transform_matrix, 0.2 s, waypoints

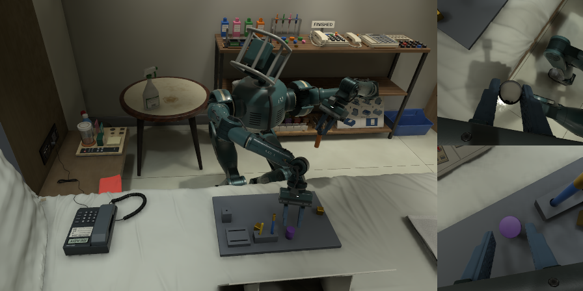R 677 -146 655, 43 -20 -88, -44 -90 -1, 40. L 368 133 811, 9 -45 -89, -98 -20 1, 27. Base. Camera 1321 -668 1547, -76 27 -59, 31 95 4
right matrix: 0.788 -0.444 0.426 0.677 -0.395 -0.896 -0.204 -0.146 0.472 -0.007 -0.881 0.655; gripper: 0.040
left matrix: 0.184 -0.979 0.088 0.368 -0.867 -0.204 -0.455 0.133 0.463 0.007 -0.886 0.811; gripper: 0.027
base: 0.000 0.000 0.000

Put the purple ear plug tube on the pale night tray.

right matrix: 0.792 -0.445 0.418 0.683 -0.395 -0.896 -0.204 -0.149 0.465 -0.004 -0.885 0.641
left gripper: 0.024
